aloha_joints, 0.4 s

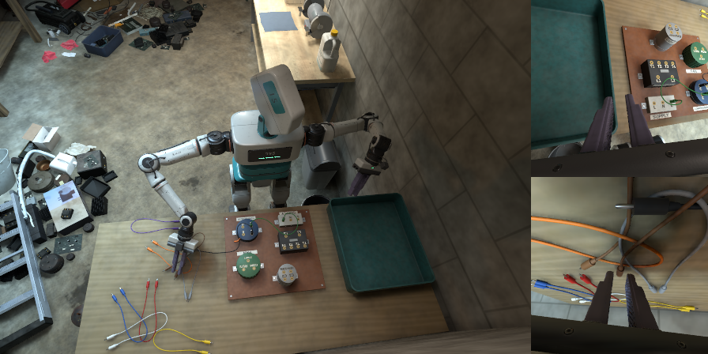R joints 97 77 -124 112 -154 53 93, 539 -479 32, 67 -33 -67, 44 90 0, 20. L joints 101 104 -67 124 -64 85 31, 354 365 272, 44 -36 -82, -1 -92 40, 20. Torso joints 373. Base. Camera 892 -193 1411, -50 12 -86, 15 99 6
[1.758, 1.811, -1.173, 2.158, -1.109, 1.477, 0.536, 0.16, 1.692, 1.339, -2.157, 1.948, -2.691, 0.930, 1.623, 0.16, 0.373, 0.000, 0.000, 0.000]

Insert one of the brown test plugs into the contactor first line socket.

[1.751, 1.809, -1.165, 2.156, -1.107, 1.478, 0.537, 0.16, 1.640, 1.315, -2.148, 1.898, -2.724, 0.882, 1.648, 0.16, 0.372, 0.000, 0.000, 0.000]
